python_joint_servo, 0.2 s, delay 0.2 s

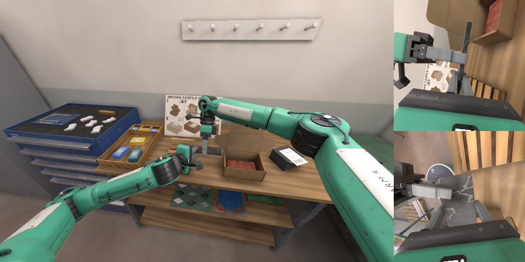R joints 97 4 -97 63 -64 97 -31, 610 47 173, -35 0 -94, 94 0 -35, 75. L joints 43 39 -56 131 5 -68 152, 589 90 174, 88 -33 -33, -35 0 -94, 9. Torso joints 634. Base. Camera 144 15 593, 82 13 -56, 15 -99 0
right.servo_j([1.689, 0.074, -1.700, 1.108, -1.108, 1.697, -0.541])
right.gripper.move(0.075)
left.servo_j([0.752, 0.681, -0.979, 2.285, 0.094, -1.184, 2.660])
left.gripper.move(0.009)
torso.move(0.634)
base.move(0.000, 0.000, 0.000)

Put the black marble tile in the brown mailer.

right.servo_j([1.689, 0.073, -1.700, 1.105, -1.108, 1.698, -0.542])
right.gripper.move(0.065)
left.servo_j([0.752, 0.686, -0.978, 2.287, 0.103, -1.175, 2.657])
left.gripper.move(0.026)
